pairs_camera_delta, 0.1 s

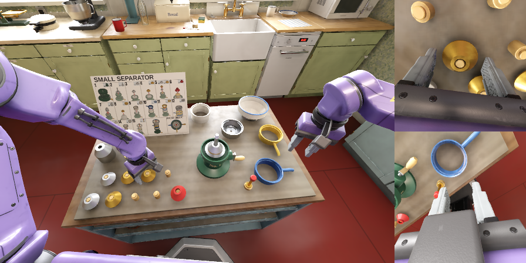R 324 54 489, 0 65 76, 91 31 -27, 40. L -205 171 636, 0 65 76, -64 59 -50, 75. Base. Camera 642, 0 -65 -76

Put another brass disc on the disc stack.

R: position x=+0 y=+0 z=+0 | L: position x=+0 y=+8 z=+8 rotation rx=+0.2 ry=+0.0 rz=+0.0 | base forward=+0 left=+0 turn_left=+0.0
